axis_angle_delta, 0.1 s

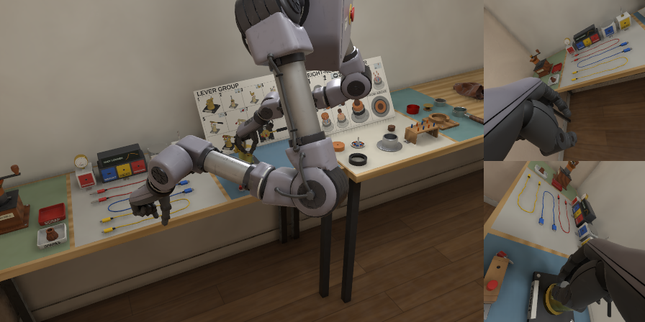R 295 -316 888, 2 -11 -99, 98 22 0, 11, tips 20 34 124, 21 58 124, 5 64 126, -12 42 58, -28 39 53. L 330 302 1030, 0 0 -100, -94 34 0, 14, tips 15 -26 124, 22 -66 126, 5 -44 74, -11 -40 66, -27 -38 59. Base. Camera -176 995 1669, 31 -80 -51, -95 -31 -8

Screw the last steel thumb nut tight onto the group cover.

right position: 0.0 -0.6 -0.1; rotation: -0.03 0.01 1.00 16.0; gripper: 2.6; thumb: -0.5 -0.9 0.1; index: 0.1 1.0 0.1; middle: 0.0 0.3 0.0; ring: 0.0 -0.2 0.7; little: 0.0 -0.1 0.5
left position: 0.1 -0.2 0.0; rotation: -0.97 -0.26 0.01 0.1; gripper: 1.4; thumb: 0.0 0.0 0.0; index: 0.0 0.0 0.0; middle: 0.0 0.0 -0.1; ring: 0.0 0.0 -0.1; little: 0.0 0.1 0.0
base: 0.0 0.0 0.0
